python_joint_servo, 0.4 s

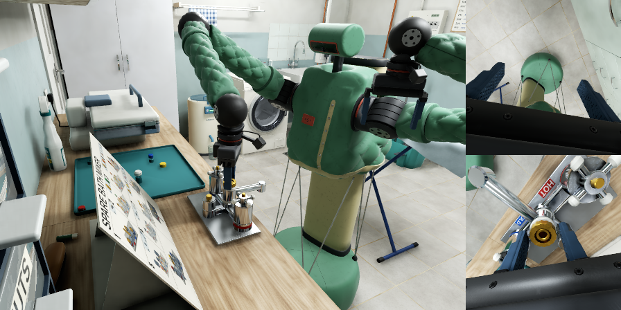R joints 125 15 -122 100 -57 66 122, 722 79 971, 0 0 -100, 80 60 0, 46. L joints 131 77 -90 136 -54 110 -85, 416 361 1157, -1 0 -100, 50 -86 0, 110. Torso joints 527. Base. Camera 1226 622 1384, -63 -66 -41, -73 68 2
right.servo_j([2.185, 0.253, -2.127, 1.746, -1.001, 1.153, 2.130])
right.gripper.move(0.046)
left.servo_j([2.281, 1.352, -1.566, 2.372, -0.936, 1.923, -1.479])
left.gripper.move(0.110)
torso.move(0.527)
base.move(0.000, 0.000, 0.000)

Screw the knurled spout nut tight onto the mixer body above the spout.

right.servo_j([2.088, 0.302, -2.002, 1.748, -1.115, 1.252, 1.342])
left.servo_j([2.281, 1.354, -1.566, 2.373, -0.937, 1.924, -1.479])
